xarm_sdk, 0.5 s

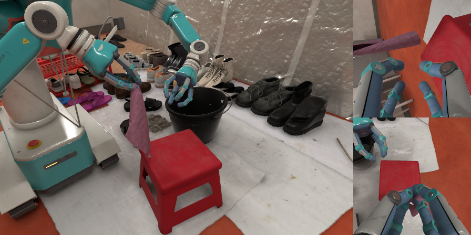R 497 192 507, 35 61 -71, 58 -74 -35, 0, tips 0 -2 124, 8 0 125, 0 9 126, -9 0 127. L 455 355 377, 28 -83 -48, -77 10 -62, 36, tips 0 24 123, 25 0 123, 0 -25 123, -25 0 123. Camera 942 -55 740, -63 54 -56, 66 75 -2
right.set_servo_cartesian([496.8, 192.4, 506.6, -154.0, -37.5, 21.3])
right.set_gripper_position(0)
right.move_thumb(0.0, -2.5, 123.9)
right.move_index(7.7, 0.0, 125.2)
right.move_middle(0.0, 9.0, 125.9)
right.move_ring(-9.2, 0.0, 127.0)
left.set_servo_cartesian([455.3, 354.6, 377.4, -127.4, -38.1, -136.0])
left.set_gripper_position(242)
left.move_thumb(0.0, 24.4, 123.3)
left.move_index(25.0, 0.0, 123.0)
left.move_middle(0.0, -24.8, 123.0)
left.move_ring(-25.2, 0.0, 122.9)

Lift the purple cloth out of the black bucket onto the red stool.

right.set_servo_cartesian([496.7, 192.4, 506.7, -154.0, -37.6, 21.4])
right.move_thumb(0.0, 11.4, 115.4)
right.move_index(-14.4, 0.0, 110.8)
right.move_middle(0.0, -15.3, 110.5)
right.move_ring(16.0, 0.0, 111.3)
left.set_servo_cartesian([455.2, 354.7, 377.4, -127.4, -38.1, -136.0])
left.move_index(25.3, 0.0, 123.4)
left.move_middle(0.0, -24.7, 123.1)
left.move_ring(-25.3, 0.0, 122.9)
